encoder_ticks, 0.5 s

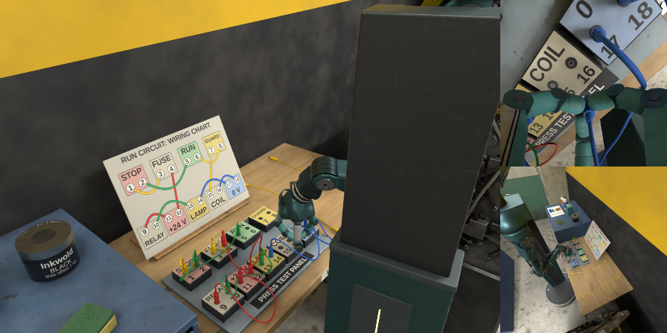R joints -117 -14 112 -19 -63 -150, -21 265 68, 0 0 -100, 1 -100 0, 8, tips 0 -8 136, 13 7 137, -13 7 137. Torso joints 820. Base. Camera -763 -89 757, 73 48 -48, 53 -85 -4
717,1893,3323,1837,1337,337,8,0,-8,136,13,7,137,-13,7,137,820,0,0,2048

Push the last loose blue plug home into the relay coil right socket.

784,1940,3299,1817,1300,366,0,0,0,132,1,0,129,-1,1,129,820,0,0,2048
